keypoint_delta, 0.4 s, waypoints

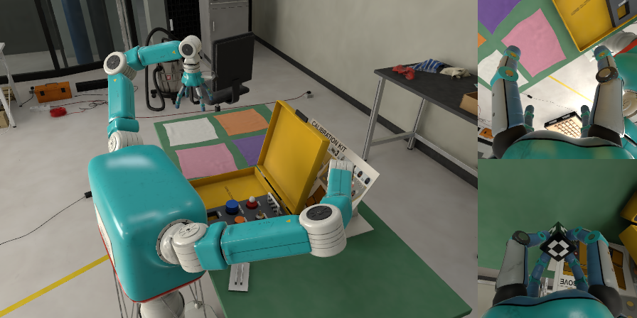R 294 834 852, 1 100 0, 15 0 99, 35, tips 0 -24 123, 26 0 123, 0 24 123, -22 0 122. L -177 595 1288, 0 100 0, 52 0 -86, 126, tips 0 73 123, 73 0 123, 0 -73 123, -73 0 123. Base. Camera 952, 0 56 83, 100 1 0

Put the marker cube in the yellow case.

R341488546482500522514501477t500511496i483500493m501483493r514500494 L500500500500499500500500500 B500500500
